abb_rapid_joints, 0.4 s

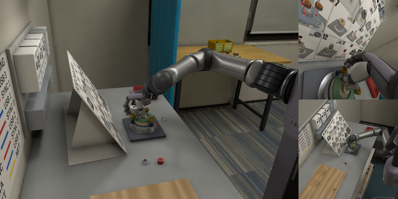R joints 117 88 61 110 -134 -88 92, 443 -461 77, 5 -11 -99, 37 -92 12, 27, tips 13 20 105, 20 59 105, 5 59 105, -8 34 55. Torso joints 661. Base. Camera 872 263 546, -51 -74 -43, -83 56 4
MoveAbsJ [116.6,88.2,60.5,110.4,-134.4,-88.0,92.4], vmax, fine, tool0;
g_MoveTo 26.6;
Set_thumb [12.8,19.9,104.6];
Set_index [20.0,59.1,105.3];
Set_middle [5.3,59.2,105.3];
Set_ring [-8.2,34.2,55.1];
Set_torso [660.9];
Set_base [0.0,0.0,0.0];

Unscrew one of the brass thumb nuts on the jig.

MoveAbsJ [116.0,84.7,59.6,108.2,-133.1,-92.2,99.1], vmax, fine, tool0;
g_MoveTo 27.3;
Set_thumb [13.1,18.8,104.2];
Set_index [20.3,59.6,105.0];
Set_middle [4.6,59.6,105.3];
Set_ring [-8.2,34.2,55.3];
